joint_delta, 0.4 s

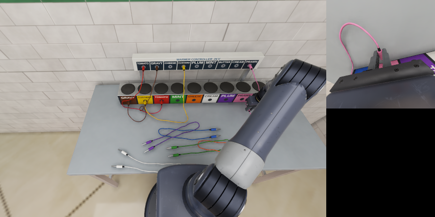R joints 41 66 62 8 46 -48, 525 -371 838, 15 0 -99, -2 100 0, 12. Torso joints 557. Base. Head 0 55. Camera 14 152 1572, 57 0 -82, 0 -100 0

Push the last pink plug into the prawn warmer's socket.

R485533453496512519488 B500500500
